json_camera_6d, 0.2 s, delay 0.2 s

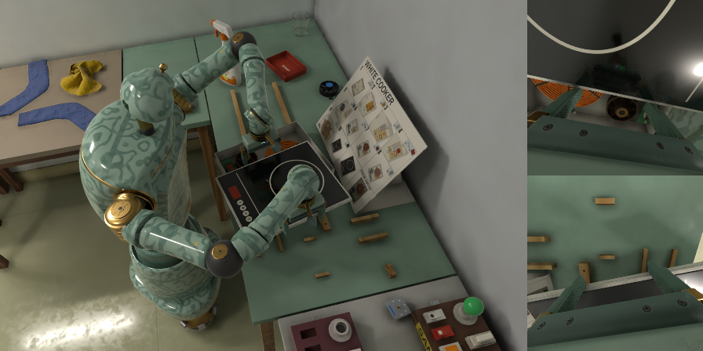R 123 148 1203, 9 64 76, -90 38 -22, 110. L -9 -67 1377, 3 56 83, -90 37 -22, 110. Base. Camera 1159, -5 -61 -79
{"right": {"position": [0.123, 0.148, 1.203], "rotation": [0.427, 0.668, -0.610, -0.900, 0.378, -0.216], "gripper": 0.110}, "left": {"position": [-0.009, -0.067, 1.377], "rotation": [0.434, 0.742, -0.511, -0.900, 0.374, -0.222], "gripper": 0.110}, "base": [0.000, 0.000, 0.000]}

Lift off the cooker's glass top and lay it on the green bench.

{"right": {"position": [0.131, 0.214, 1.148], "rotation": [0.405, 0.693, -0.596, -0.911, 0.361, -0.199], "gripper": 0.110}, "left": {"position": [0.013, 0.012, 1.309], "rotation": [0.413, 0.729, -0.546, -0.909, 0.367, -0.198], "gripper": 0.110}, "base": [0.000, 0.000, 0.000]}
